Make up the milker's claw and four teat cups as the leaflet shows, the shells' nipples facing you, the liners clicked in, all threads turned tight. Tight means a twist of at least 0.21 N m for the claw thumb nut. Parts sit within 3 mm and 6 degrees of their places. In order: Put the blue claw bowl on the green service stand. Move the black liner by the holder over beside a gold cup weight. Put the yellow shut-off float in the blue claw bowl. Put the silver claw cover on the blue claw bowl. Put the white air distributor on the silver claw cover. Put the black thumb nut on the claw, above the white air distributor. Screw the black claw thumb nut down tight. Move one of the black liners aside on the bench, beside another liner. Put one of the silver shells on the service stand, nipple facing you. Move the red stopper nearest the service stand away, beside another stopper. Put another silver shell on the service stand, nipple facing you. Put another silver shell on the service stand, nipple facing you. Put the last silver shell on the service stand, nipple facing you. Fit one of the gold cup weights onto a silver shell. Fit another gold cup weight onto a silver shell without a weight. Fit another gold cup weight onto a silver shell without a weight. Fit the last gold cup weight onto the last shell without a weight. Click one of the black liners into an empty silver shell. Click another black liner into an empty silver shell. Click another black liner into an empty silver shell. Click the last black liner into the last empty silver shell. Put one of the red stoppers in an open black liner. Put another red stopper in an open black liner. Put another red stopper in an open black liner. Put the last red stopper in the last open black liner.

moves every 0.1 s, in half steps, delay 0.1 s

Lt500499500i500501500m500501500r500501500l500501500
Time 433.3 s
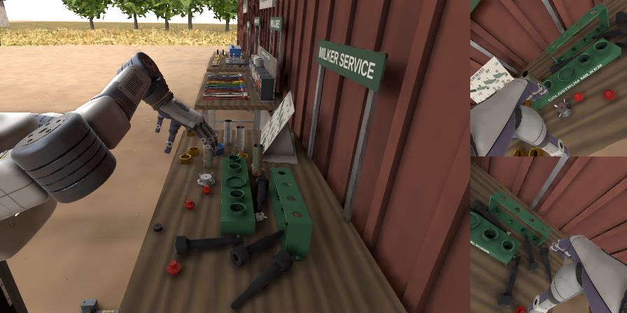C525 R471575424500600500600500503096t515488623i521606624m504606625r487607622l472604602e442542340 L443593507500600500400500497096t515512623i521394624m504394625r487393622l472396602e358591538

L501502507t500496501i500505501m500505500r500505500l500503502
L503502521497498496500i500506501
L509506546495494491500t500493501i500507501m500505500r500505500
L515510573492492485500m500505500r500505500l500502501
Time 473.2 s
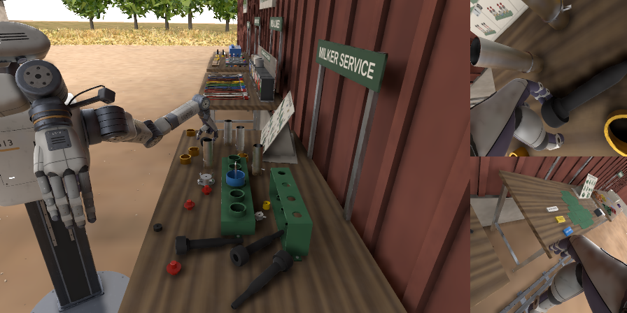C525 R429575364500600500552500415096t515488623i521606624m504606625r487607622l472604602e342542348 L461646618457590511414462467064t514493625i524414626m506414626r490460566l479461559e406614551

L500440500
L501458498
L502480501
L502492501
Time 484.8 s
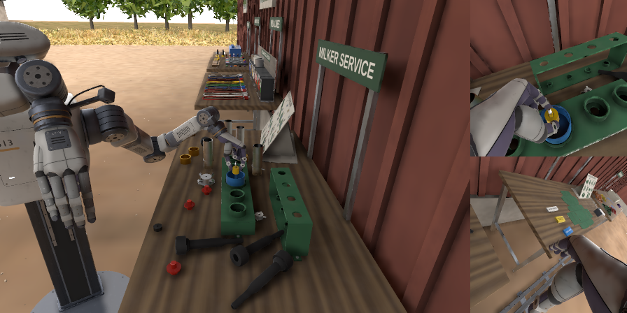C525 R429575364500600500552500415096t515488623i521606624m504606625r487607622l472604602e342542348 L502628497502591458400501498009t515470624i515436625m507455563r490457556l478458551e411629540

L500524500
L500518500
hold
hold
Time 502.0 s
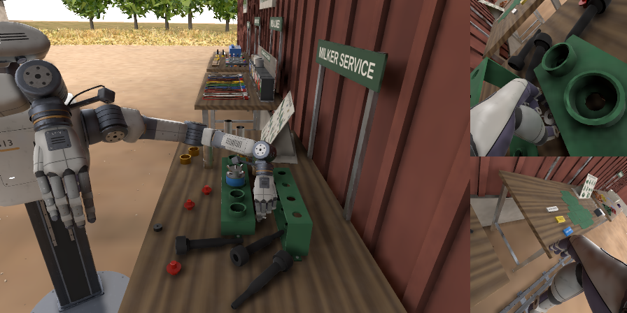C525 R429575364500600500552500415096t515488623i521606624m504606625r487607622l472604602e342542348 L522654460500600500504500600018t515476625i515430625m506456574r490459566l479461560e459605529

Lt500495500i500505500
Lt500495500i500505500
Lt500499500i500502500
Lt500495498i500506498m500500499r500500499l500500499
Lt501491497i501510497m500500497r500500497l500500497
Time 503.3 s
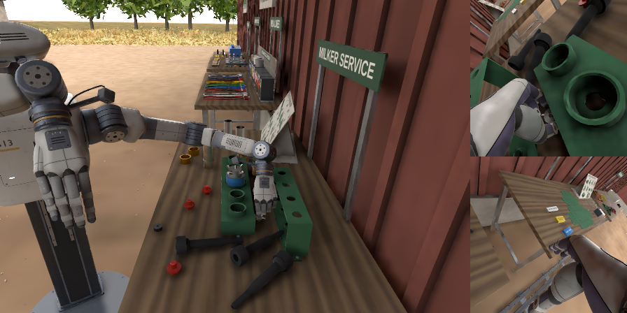C525 R429575364500600500552500415096t515488623i521606624m504606625r487607622l472604602e342542348 L522654460500600500504500600011t515471624i516435625m506456567r490459560l479460554e459605529

L500466500
L500452500
L500444500m500499498r499499499l500499498
L500442500e508478502
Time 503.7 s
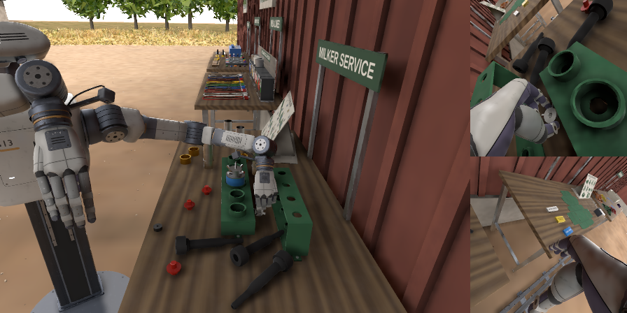C525 R429575364500600500552500415096t515488623i521606624m504606625r487607622l472604602e342542348 L522648461500600500504500600011t515471624i516435625m507456564r490459557l479459552e459604529

L500440500e509480500
L498436499e507484499
L493436510500488500500
L485440528502468501500
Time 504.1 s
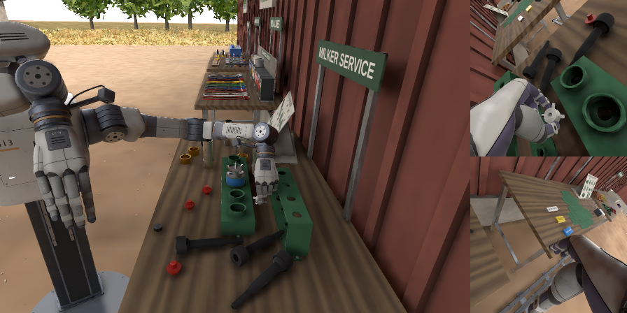C525 R429575364500600500552500415096t515488623i521606624m504606625r487607622l472604602e342542348 L522635461500600500504500600011t515471624i516435625m507455563r490458556l478458551e461601529

L475450544501452503500
L471458553500444500500
L470464555500440500500
L470466555500440500500
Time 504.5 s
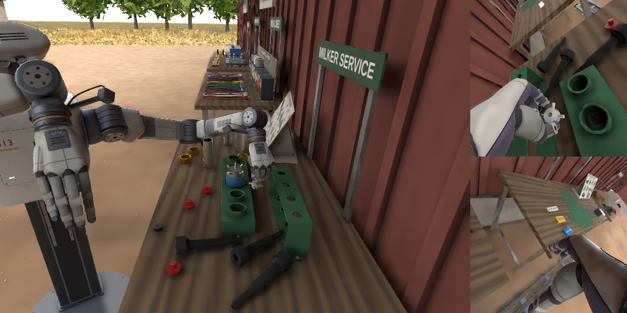C525 R429575364500600500552500415096t515488623i521606624m504606625r487607622l472604602e342542348 L518624468500600500475500597011t515471624i516435625m507455563r490458556l478458551e453606534

L469466552500438500500e447520528
L468466554500438500500e453514525
L468466554500440500500e457512522
L471466553499440502500
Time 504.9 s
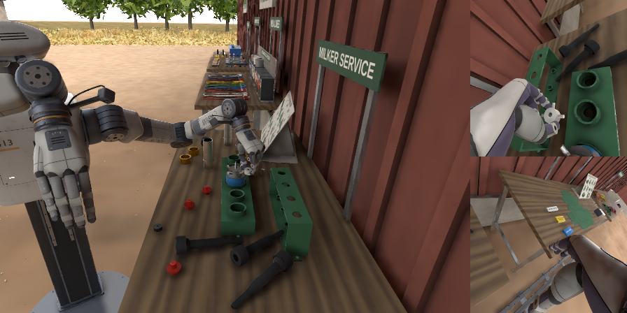C525 R429575364500600500552500415096t515488623i521606624m504606625r487607622l472604602e342542348 L512617479501600500436500577011t515471624i516435625m507455563r490458556l478458551e442611540

L471466553501440503500
L469466552502440501500
L471478548500444500500
L475496544500452500500
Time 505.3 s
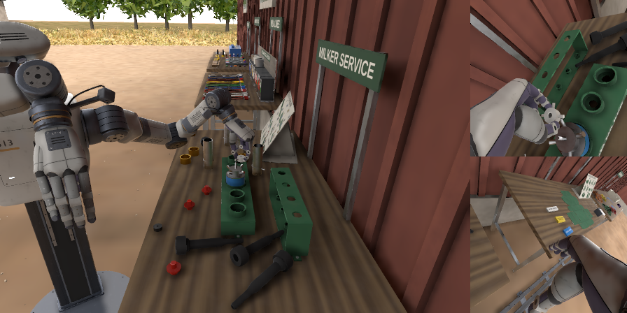C525 R429575364500600500552500415096t515488623i521606624m504606625r487607622l472604602e342542348 L505610490500600500410500544011t515471624i516435625m507455563r490458556l478458551e435613543

L484518530501466503500
L493528515
L498526504
L500514500
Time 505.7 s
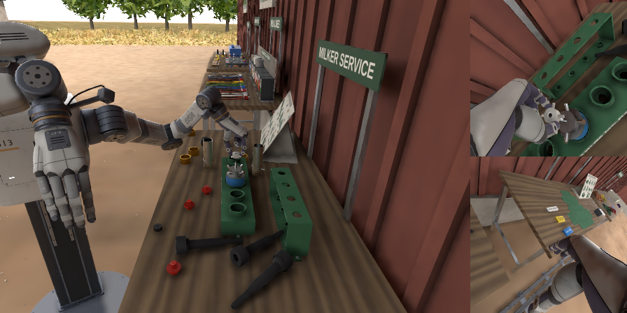C525 R429575364500600500552500415096t515488623i521606624m504606625r487607622l472604602e342542348 L502612496500600500402500520011t515471624i516435625m507455563r490458556l478458551e430615544

hold
hold
L499508497501500498500
L497516496502500496500
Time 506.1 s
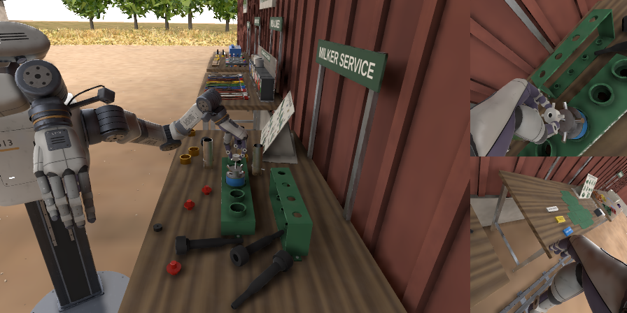C525 R429575364500600500552500415096t515488623i521606624m504606625r487607622l472604602e342542348 L502614496500600500402500521011t515471624i516435625m507455563r490458556l478458551e429616544

L497522496
L498524499e482504505
L500526500
L500526500
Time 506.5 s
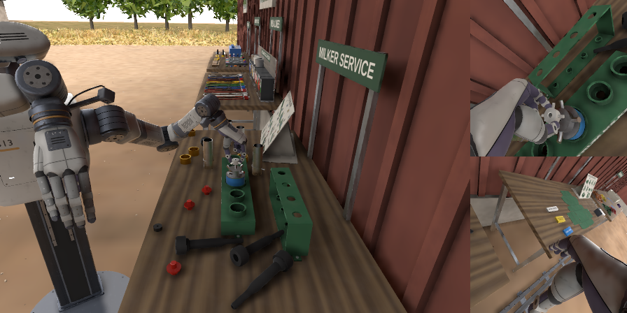C525 R429575364500600500552500415096t515488623i521606624m504606625r487607622l472604602e342542348 L501619496501600501402501521011t515471624i516435625m507455563r490458556l478458551e426618545

L500524500
L500520500
L500512500
hold
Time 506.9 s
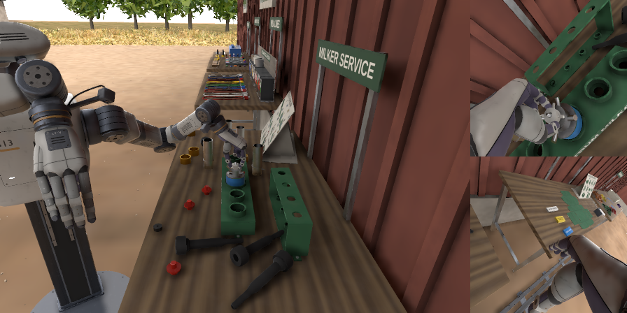C525 R429575364500600500552500415096t515488623i521606624m504606625r487607622l472604602e342542348 L501623496501600501402501521011t515471624i516435625m507455563r490458556l478458551e423619545

hold
hold
Lt500495499i501506499
Lt501500500i500501500
Lt500502500i500498500
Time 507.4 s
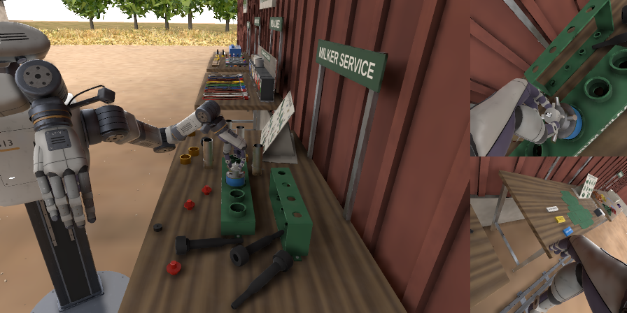C525 R429575364500600500552500415096t515488623i521606624m504606625r487607622l472604602e342542348 L501623496501600501402501521012t515472624i516435626m507455563r490458556l478458551e423619545

Lt500504500i500496500
Lt500507500i500493500m500501503r500500502l500501501
Lt500506500m500501507r500501504l501503503
Lm500502507l501502505
